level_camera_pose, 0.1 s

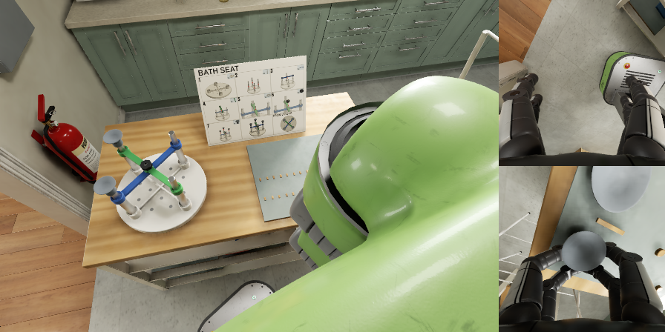R 476 771 419, -7 99 8, -61 -11 78, 23, tips 18 -18 145, 18 20 146, -18 5 141, -18 -5 141. L -445 897 -257, 0 100 0, 67 0 74, 126, tips 18 74 147, 18 -74 147, -18 -74 147, -18 74 147. Base. Head -40 57. Camera 1633, 0 84 54, 100 0 0
R619693355493599508439489578023t500500500i500500500m500500500r500500500 L389724186500600500567500574126t500500500i500500500m500500500r500500500 B500500500 E500500

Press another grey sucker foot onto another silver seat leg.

R619692355493599509439489578008t500528486i500459478m500477486r500523486
